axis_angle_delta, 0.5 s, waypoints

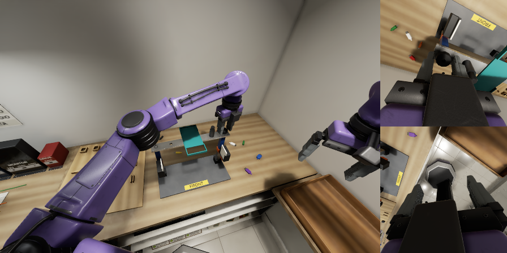R 407 -289 357, 0 0 -100, -34 -94 0, 94. L 581 -29 265, 0 0 -100, -65 76 0, 40. Base. Camera 131 19 684, 71 17 -69, 23 -97 0

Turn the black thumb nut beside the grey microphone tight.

right position: 0.0 0.1 0.0; rotation: 0.39 0.24 0.89 0.8
left position: 0.0 0.0 0.1; rotation: 0.00 0.00 1.00 67.7
base: 0.0 0.0 0.0
